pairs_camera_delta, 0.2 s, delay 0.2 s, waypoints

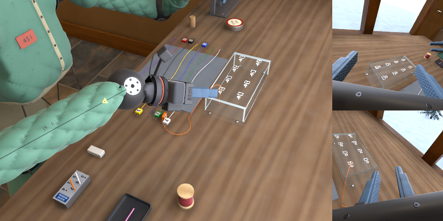R 100 -44 822, 89 1 45, 44 15 -88, 30. L 231 -359 1072, 36 77 -52, -92 21 -33, 110. Camera 709, -5 -72 -69

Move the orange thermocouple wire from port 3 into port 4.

R: position x=+27 y=-32 z=+70 rotation rx=+9.3 ry=-8.1 rz=+11.1 | L: position x=-1 y=-1 z=+1 rotation rx=+0.0 ry=+0.1 rz=-0.1
